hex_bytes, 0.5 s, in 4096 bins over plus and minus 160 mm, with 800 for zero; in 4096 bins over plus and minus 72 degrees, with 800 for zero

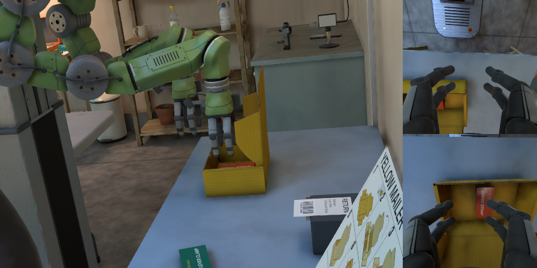R -3 486 1393, 1 100 1, 16 -1 99, 60, tips 18 -38 146, 18 39 146, -18 38 146, -18 -38 146. L -97 482 1582, 0 100 0, 17 0 98, 57, tips 18 36 146, 18 -36 146, -18 -36 146, -18 36 146. Base. Camera 594, -4 30 95, 99 13 0

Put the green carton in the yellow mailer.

86E2D87D38008008008598008008008008008008008008008008008007FE7FC8008008008008C4800800800800800800800800800800800800800800800
